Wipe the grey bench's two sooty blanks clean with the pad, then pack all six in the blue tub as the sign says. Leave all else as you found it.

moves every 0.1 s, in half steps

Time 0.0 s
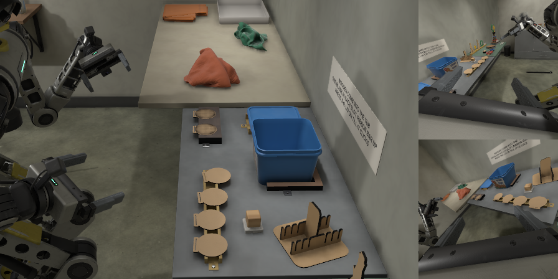C532 R447630425558528576570530435110e359657399 L429630541543515411415538465110e360677579

hold
R500494500 L500494500
R500482500e500482500 L500482500e500482500
R500464500e500464500 L500464500e500464500
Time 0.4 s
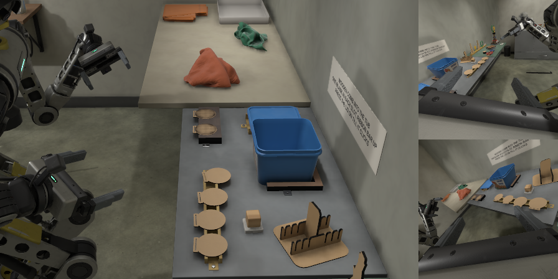C532 R447627425558528576570530435110e359656399 L429627541543515411414538465110e361676579

R500452500e501454498 L500452500e502454501
R500450500e503454497 L500450500e505456505
R500452500e501456498 L500452500e503456503
R500458500e500458500 L500458500e498458501
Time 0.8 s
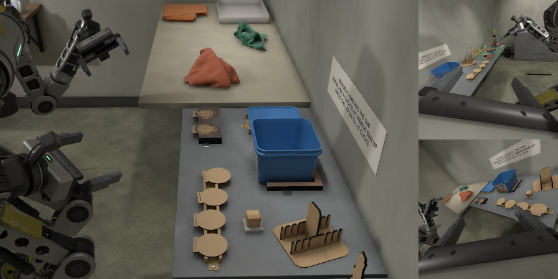C532 R447617425558528576570530435110e360646399 L429617541543515411415538465110e362666580

R500470500e495462505 L500470500e490462493
Re494478508 L500486500e489476491
R500498500
hold
